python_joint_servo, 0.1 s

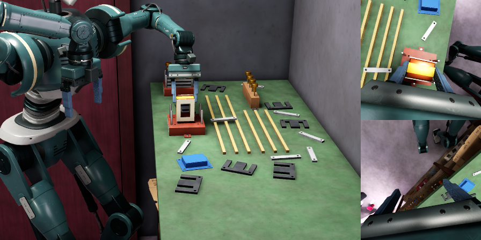R joints -20 133 43 134 -51 73 -118, 291 -198 1051, 0 0 -100, 0 100 0, 110. L joints 103 100 -110 137 -89 63 -20, 315 300 910, 24 -35 -91, -82 -57 0, 62. Torso joints 359. Base. Camera 1258 -1295 1623, -47 79 -39, 86 52 0
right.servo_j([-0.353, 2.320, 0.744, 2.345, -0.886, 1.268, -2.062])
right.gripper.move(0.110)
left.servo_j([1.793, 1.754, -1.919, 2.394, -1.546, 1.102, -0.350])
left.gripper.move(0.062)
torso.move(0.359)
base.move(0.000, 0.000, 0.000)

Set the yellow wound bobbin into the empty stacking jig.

right.servo_j([-0.353, 2.319, 0.743, 2.347, -0.887, 1.268, -2.062])
left.servo_j([1.794, 1.756, -1.915, 2.391, -1.539, 1.101, -0.356])
left.gripper.move(0.053)
